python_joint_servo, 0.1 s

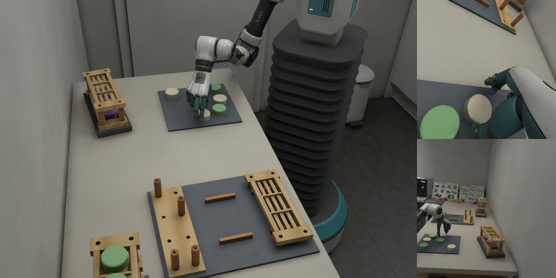R joints 6 17 118 22 -85 -3, 453 -270 42, 0 0 -100, 98 22 0, 66, tips 15 11 124, 24 100 126, 6 85 125, -10 40 66, -22 39 59. Torso joints 401. Base. Camera 1593 347 912, -70 -37 -61, -47 88 1
arm.servo_j([0.109, 0.298, 2.062, 0.384, -1.489, -0.053])
arm.gripper.move(0.066)
arm.move_thumb(0.015, 0.011, 0.124)
arm.move_index(0.024, 0.100, 0.126)
arm.move_middle(0.006, 0.085, 0.125)
arm.move_ring(-0.010, 0.040, 0.066)
arm.move_little(-0.022, 0.039, 0.059)
torso.move(0.401)
base.move(0.000, 0.000, 0.000)

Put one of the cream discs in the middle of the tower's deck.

arm.servo_j([0.094, 0.289, 2.039, 0.376, -1.455, -0.067])
arm.gripper.move(0.061)
arm.move_thumb(0.015, 0.015, 0.124)
arm.move_index(0.024, 0.103, 0.125)
arm.move_middle(0.006, 0.080, 0.125)
arm.move_little(-0.021, 0.039, 0.059)
